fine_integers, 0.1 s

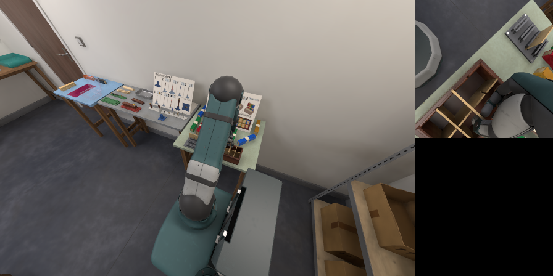R 69 -466 112, -60 -8 -80, 80 2 -60, 0, tips 20 46 120, 19 56 107, 6 43 74. Base. Head -64 50. Camera -26 104 855, 28 -58 -77, -90 -44 0
6945,-46589,11166,-18337,-19207,6985,0,1959,4556,12011,1891,5586,10676,649,4340,7409,0,0,0,-11172,8744

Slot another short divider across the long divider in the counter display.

6894,-46704,11007,-18252,-19212,6819,0,2216,5404,11611,1913,5378,10667,669,4338,7423,-1,-1,1,-11168,8744
